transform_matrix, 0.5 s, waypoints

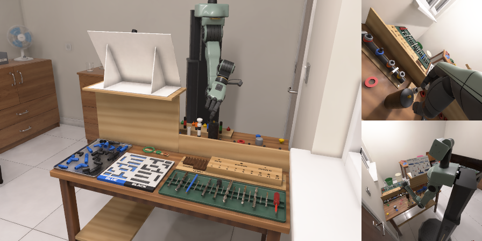R 581 -96 162, -10 -24 -97, 92 -40 0, 27, tips 19 24 149, 19 89 150, 8 52 89, -13 48 80. Base. Camera 1927 -451 642, -93 13 -35, 13 99 2
matrix: 0.385 0.917 -0.103 0.581 0.886 -0.398 -0.238 -0.096 -0.259 0.001 -0.966 0.162; gripper: 0.027; thumb: 0.019 0.024 0.149; index: 0.019 0.089 0.150; middle: 0.008 0.052 0.089; ring: -0.013 0.048 0.080
base: 0.000 0.000 0.000

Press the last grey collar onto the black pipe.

matrix: 0.674 0.737 -0.049 0.552 0.736 -0.675 -0.051 -0.127 -0.070 -0.002 -0.998 0.134; thumb: 0.019 0.025 0.149; index: 0.020 0.088 0.150; middle: 0.007 0.052 0.090; ring: -0.013 0.048 0.079
base: 0.000 0.000 0.001
